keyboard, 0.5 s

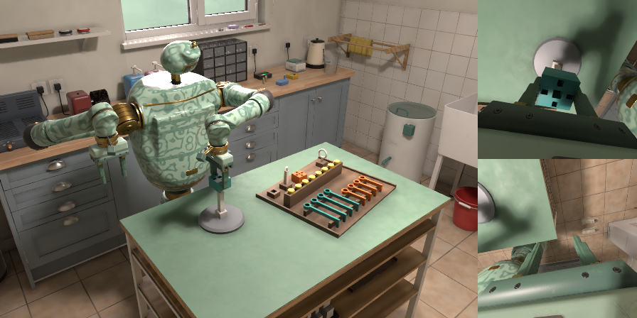R -419 656 1133, 0 100 1, -79 0 -62, 60. L -76 732 1220, 0 100 0, -60 0 80, 58. Base. Camera 904, 0 47 88, 100 1 0

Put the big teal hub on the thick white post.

L> f12 x10
